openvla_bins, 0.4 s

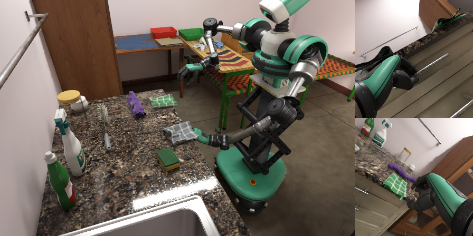R 43 -213 1342, -49 79 36, -81 -27 -52, 36, tips 15 22 124, 21 72 126, 4 72 126, -13 73 122, -28 75 109. L 31 110 1228, -88 34 33, 47 75 47, 0, tips 17 -40 123, 21 -58 126, 5 -50 124, -13 -50 121, -27 -52 109. Base. Camera 826, -1 -82 -57

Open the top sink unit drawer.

128 128 128 128 128 128 95 128 128 128 128 128 128 128 128 128 128 128 128 128 128 128 148 124 133 128 128 128 0 128 128 128 128 128 128 128 128 128 128 128 128 128 128 128 127 128 128
